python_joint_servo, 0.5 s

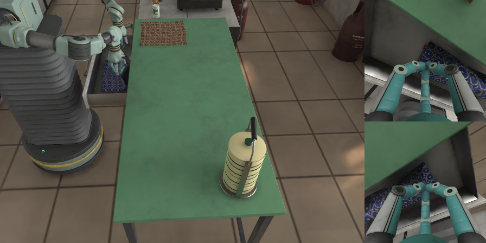R joints 84 20 -104 91 -123 92 16, 499 -79 805, -2 -5 -100, -87 -49 4, 1, tips 0 -8 145, 5 6 144, -8 6 142. L joints 76 36 -91 98 -135 102 0, 495 189 805, -2 4 -100, 86 -51 -4, 1, tips 0 7 144, 5 -4 143, -10 -6 143. Torso joints 342. Base. Camera 767 -1421 1847, 5 67 -74, 100 -7 1
right.servo_j([1.473, 0.344, -1.824, 1.586, -2.144, 1.600, 0.273])
right.gripper.move(0.001)
right.move_thumb(0.000, -0.008, 0.145)
right.move_index(0.005, 0.006, 0.144)
right.move_middle(-0.008, 0.006, 0.142)
left.servo_j([1.322, 0.635, -1.594, 1.710, -2.354, 1.780, 0.008])
left.gripper.move(0.001)
left.move_thumb(0.000, 0.007, 0.144)
left.move_index(0.005, -0.004, 0.143)
left.move_middle(-0.010, -0.006, 0.143)
torso.move(0.342)
base.move(0.000, 0.000, 0.000)

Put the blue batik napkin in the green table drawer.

right.servo_j([1.438, 0.365, -1.832, 1.656, -2.159, 1.594, 0.327])
right.gripper.move(0.000)
right.move_thumb(0.000, -0.001, 0.141)
right.move_index(-0.003, -0.001, 0.138)
right.move_middle(-0.004, 0.002, 0.139)
left.servo_j([1.281, 0.655, -1.605, 1.782, -2.368, 1.779, 0.062])
left.gripper.move(0.000)
left.move_thumb(0.000, 0.001, 0.141)
left.move_index(-0.002, 0.001, 0.139)
left.move_middle(-0.005, -0.003, 0.140)
